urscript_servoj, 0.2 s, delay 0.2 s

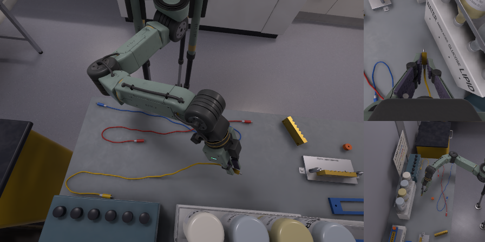R joints 45 93 -66 97 93 -79 -1, 821 109 161, 39 41 -83, 79 -60 8, 11. Torso joints 615. Base. Camera 887 -87 697, -39 12 -91, 14 99 7
servoj([0.7933, 1.6299, -1.1523, 1.6846, 1.6182, -1.3844, -0.0256])
rq_move(231)
set_torso([0.615])
set_base([0.000, 0.000, 0.0000])

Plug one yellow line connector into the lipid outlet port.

servoj([0.9148, 1.6199, -1.1661, 1.8440, 1.4099, -1.3145, 0.5394])
rq_move(255)
set_torso([0.612])
set_base([0.000, 0.000, -0.0001])
